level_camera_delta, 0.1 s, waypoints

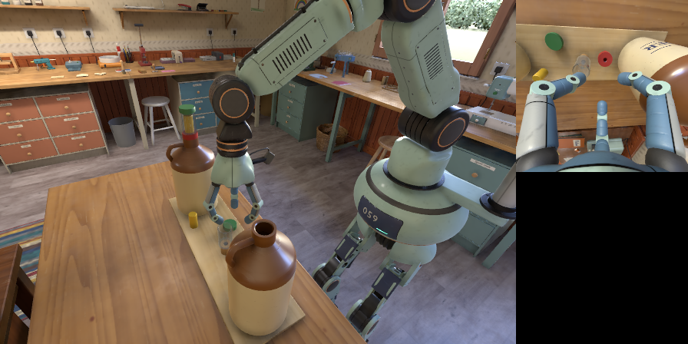R -37 391 419, 2 100 -9, 6 -10 -99, 54, tips 0 -35 147, 30 18 147, -30 18 147. Base. Camera 569, 2 55 83, 100 -4 0

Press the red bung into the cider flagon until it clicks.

R510584483500500500499t500500500i500500500m500500500 B500500500
